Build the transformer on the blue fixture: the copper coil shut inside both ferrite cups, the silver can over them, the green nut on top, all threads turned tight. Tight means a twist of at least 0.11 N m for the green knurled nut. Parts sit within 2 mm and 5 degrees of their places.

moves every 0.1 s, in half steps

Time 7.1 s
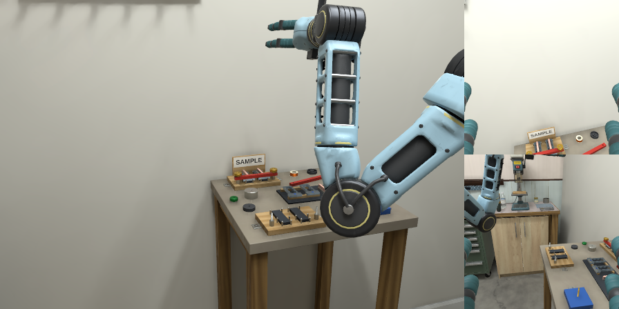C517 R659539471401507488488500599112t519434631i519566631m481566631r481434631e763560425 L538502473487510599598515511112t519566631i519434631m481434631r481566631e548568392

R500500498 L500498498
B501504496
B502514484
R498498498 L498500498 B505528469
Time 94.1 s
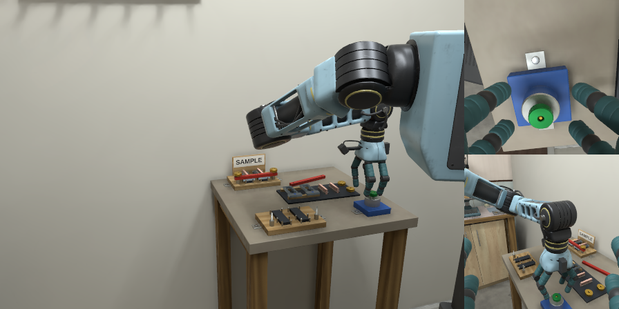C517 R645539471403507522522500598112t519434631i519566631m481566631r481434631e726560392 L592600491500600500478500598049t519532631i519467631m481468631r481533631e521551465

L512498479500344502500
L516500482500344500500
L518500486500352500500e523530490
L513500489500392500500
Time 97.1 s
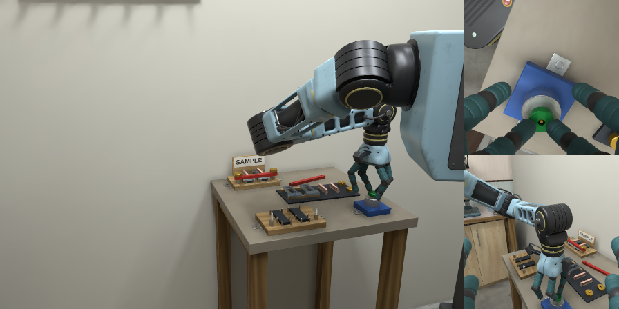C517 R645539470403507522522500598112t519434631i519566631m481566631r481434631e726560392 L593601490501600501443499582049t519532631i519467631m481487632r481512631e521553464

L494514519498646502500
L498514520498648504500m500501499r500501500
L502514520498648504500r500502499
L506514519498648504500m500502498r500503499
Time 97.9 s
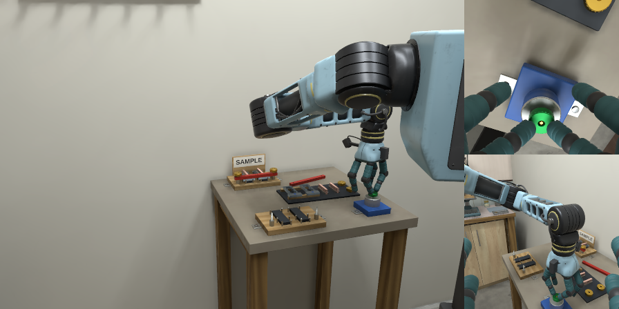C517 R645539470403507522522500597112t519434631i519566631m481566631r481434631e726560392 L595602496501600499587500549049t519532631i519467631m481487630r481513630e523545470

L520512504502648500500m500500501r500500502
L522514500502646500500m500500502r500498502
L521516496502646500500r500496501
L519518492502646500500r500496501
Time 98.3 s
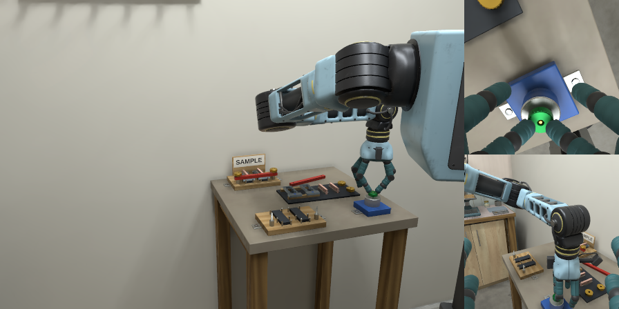C517 R645539470403507522522500597112t519434631i519566631m481566631r481434631e726560392 L598601496500600499595500469049t519532631i519467631m481487631r481511631e526542473

L515520488502642498500m500502501r500498501
L511522487502636498500m500503501
L508522485500630498500
L506524485500624498500
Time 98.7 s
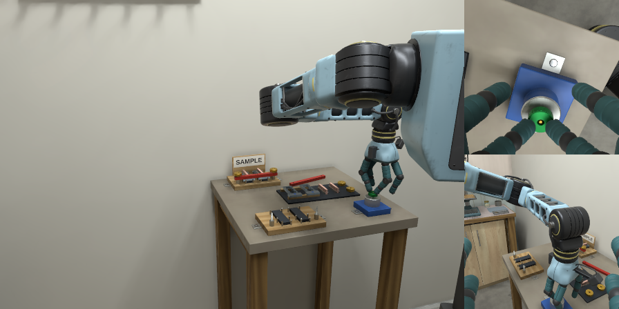C517 R645539470403507522522499598112t519434631i519566631m481566631r481434631e726560392 L601601494499600500546500411049t519532631i519467631m481487632r481511631e528540475

L504524484500616498500
L502524484500610498500
L497524486498606496500
L495524485498602496500m500500499r500501500
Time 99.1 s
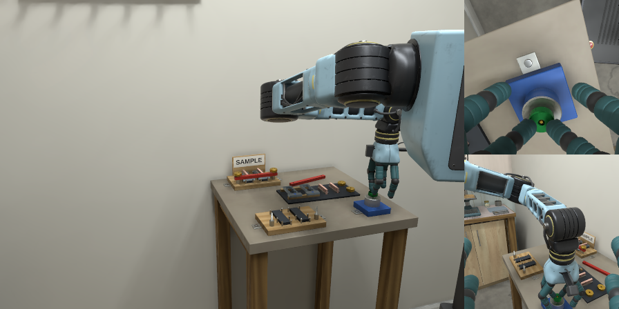C517 R645539470403507522522499598112t519434631i519566631m481566631r481434631e726560392 L601601492499600501484501401049t519532631i519467631m481488632r481512631e528538476

L493524487496598498500m500499498
L491524487498596498500
L489522489496592498500m500497500
L487520493498586496500m500497502
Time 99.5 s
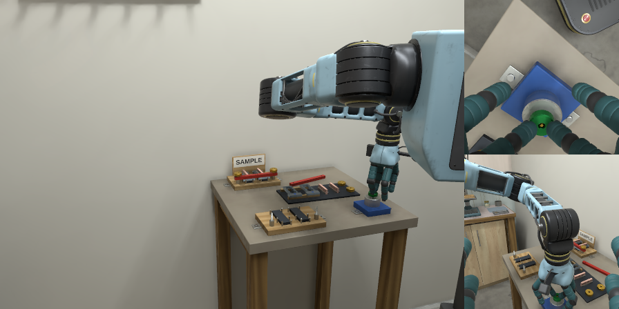C517 R645539470403507522522499597112t519434631i519566631m481566631r481434631e726560392 L601602489499600501435500424049t519532631i519467631m481488629r481512629e527536476

L486520497496578498500m500498503r500498502
L488520499496568498500
L490520501496546498500
hold
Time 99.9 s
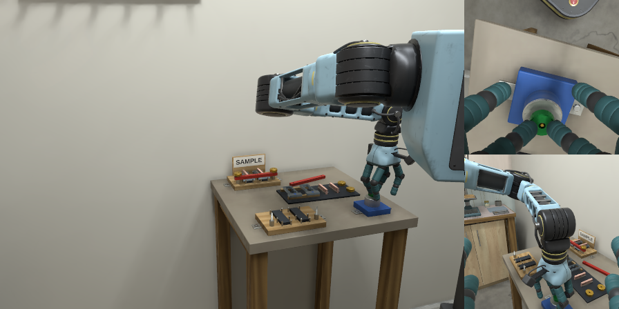C517 R645539470403507522522499598112t519434631i519566631m481566631r481434631e726560392 L599601488499600501412500453049t519532631i519467631m481489630r481512630e525534476

L496522504
hold
hold
L498500504m500499501r500500501
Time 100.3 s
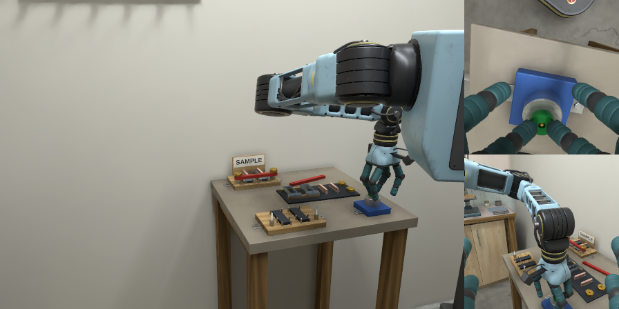C517 R645539470403507522522499598112t519434631i519566631m481566631r481434631e726560392 L599601488499600501410500457049t519532631i519467631m481489630r481512630e525534476

L498476504r500500501
L498442502498490498500t500501500i500499500m500499500r500501500
L497410492500476498500t500505500i500495500m500493500r500507500
L489402471500462500500t500510500i500490500m500475500r500525500
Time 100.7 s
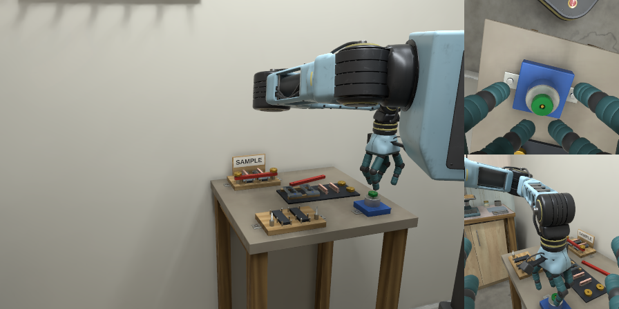C517 R645539471403507522522500598112t519434631i519566631m481566631r481434631e726560392 L599592488500600500413501450055t519535631i519465631m481484631r481516631e524531476

L480410456500458500500t500506500i500494500
L477432449500462500500t500501500i500499500m500482500r500518500
L476454455500472502500
L483476468498482502500m500496500
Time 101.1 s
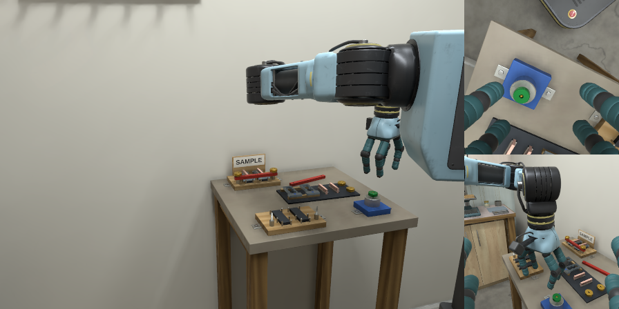C517 R645539471403507522522500598112t519434631i519566631m481566631r481434631e726560392 L595581481500600501425501434061t519539631i519461631m481464631r481537631e519527474

hold
hold
hold
hold
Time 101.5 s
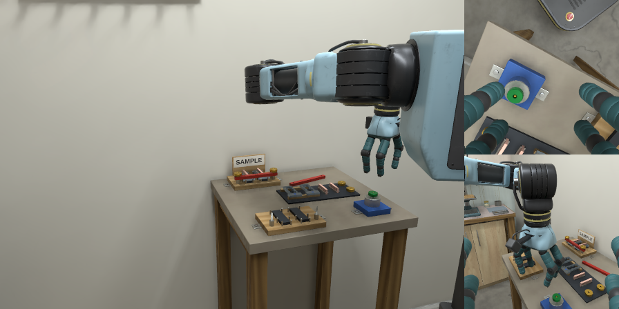C517 R645539471403507522522500598112t519434631i519566631m481566631r481434631e726560392 L595580479500600500427500432061t519538631i519462631m481462631r481537631e519526474

L498500498
hold
hold
hold
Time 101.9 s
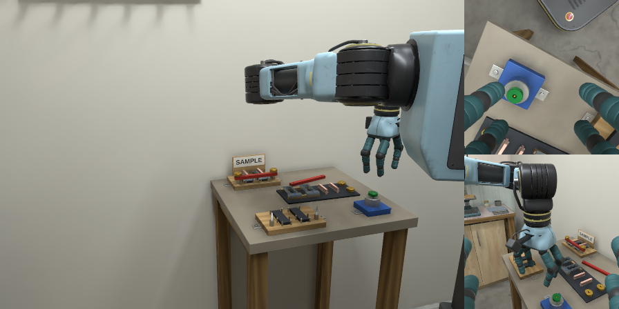C517 R645539471403507522522500598112t519434631i519566631m481566631r481434631e726560392 L595580479500600500427500432061t519538631i519462631m481462631r481537631e519526474

hold
hold
hold
hold
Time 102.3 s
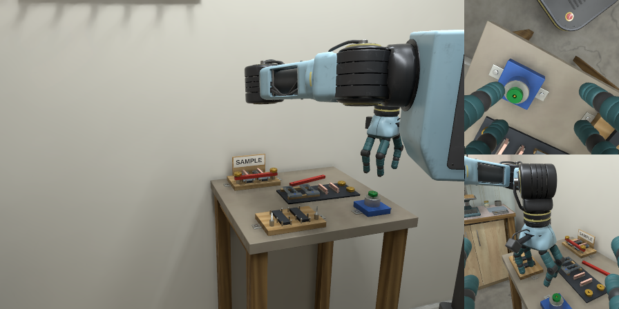C517 R645539471403507522522500598112t519434631i519566631m481566631r481434631e726560392 L595580479500600500427500432061t519538631i519462631m481462631r481537631e519526474

done
